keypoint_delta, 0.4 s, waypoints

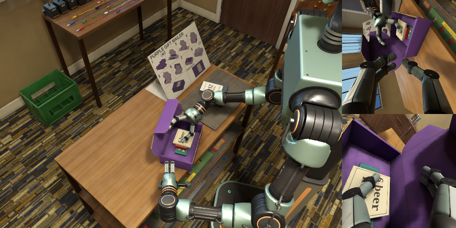R 30 1095 790, -67 38 -64, -64 -73 23, 90, tips 0 -51 146, 12 57 147, -12 55 147. L -5 1034 572, 1 43 90, 0 90 -43, 11, tips 0 15 145, 12 -13 147, -12 -13 147. Base. Camera 2010, 0 77 64, 100 0 0

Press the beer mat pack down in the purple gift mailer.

R501506500517523497484482506t500475496i500500500m500504500 L497502502501504497500496501t500500500i500500500m500499500 B500500500
